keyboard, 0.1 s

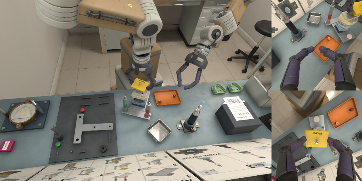R 36 503 443, 3 100 8, 90 1 -44, 56, tips 0 -37 146, 0 36 146. L 230 527 464, -39 74 -55, -81 0 58, 12, tips 0 15 146, 0 -14 147. Base. Camera 630, 3 78 63, 100 -4 0

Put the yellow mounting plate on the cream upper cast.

R> f3 s2 k1 q2 x15 L> w1 x1
